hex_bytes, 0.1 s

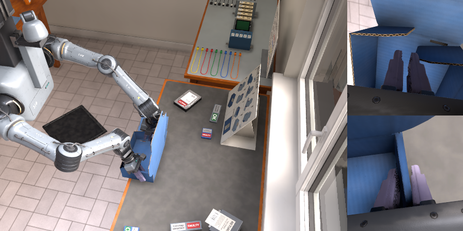R -152 1523 951, 47 84 -27, -21 -19 -96, 22. L -138 1486 1177, -21 98 5, 96 21 -21, 13. Base. Camera 2310, 0 74 67, 100 0 0

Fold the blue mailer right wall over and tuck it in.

7F27FD81780D7FB7F1C89800800800800800800DD1800800800
